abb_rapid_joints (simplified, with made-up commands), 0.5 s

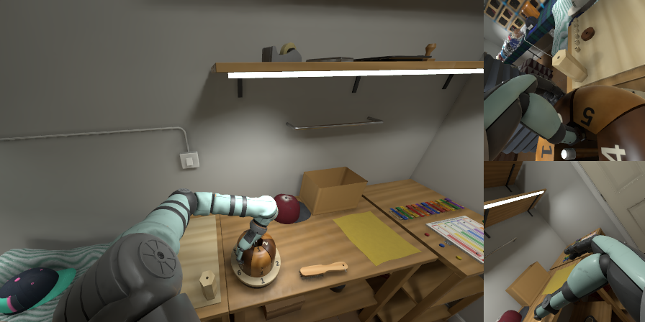R joints -33 25 9 127 120 -29 11, 320 -274 1075, 49 87 -2, 87 -49 6, 81, tips 13 -10 103, 18 89 104, 3 90 105. L joints 37 59 -53 94 136 -132 -94, 327 329 930, 4 -2 -100, 100 -2 4, 48, tips 13 -8 104, 18 -69 105, 3 -70 106. Torso joints 380. Base. Head 46 28. Camera 63 66 1539, 60 64 -48, 72 -69 -1
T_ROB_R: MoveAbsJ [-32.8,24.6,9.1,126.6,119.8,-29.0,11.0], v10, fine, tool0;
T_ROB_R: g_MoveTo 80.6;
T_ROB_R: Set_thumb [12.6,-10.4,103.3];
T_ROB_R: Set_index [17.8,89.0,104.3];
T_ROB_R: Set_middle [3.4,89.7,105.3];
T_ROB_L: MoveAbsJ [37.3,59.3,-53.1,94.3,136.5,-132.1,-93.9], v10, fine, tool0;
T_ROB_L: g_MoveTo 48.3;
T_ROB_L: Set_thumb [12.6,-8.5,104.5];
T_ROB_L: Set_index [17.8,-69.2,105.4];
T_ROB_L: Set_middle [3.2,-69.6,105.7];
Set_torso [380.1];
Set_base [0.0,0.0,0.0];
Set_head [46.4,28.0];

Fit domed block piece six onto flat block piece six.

T_ROB_R: Set_thumb [12.6,-10.3,103.3];
T_ROB_L: MoveAbsJ [37.2,59.1,-53.0,94.0,136.3,-132.0,-94.1], v10, fine, tool0;
T_ROB_L: g_MoveTo 60.0;
T_ROB_L: Set_thumb [12.5,-1.3,104.5];
T_ROB_L: Set_index [17.9,-77.1,105.4];
T_ROB_L: Set_middle [3.2,-77.2,105.7];
Set_base [-0.2,0.0,0.0];
Set_head [46.3,28.0];
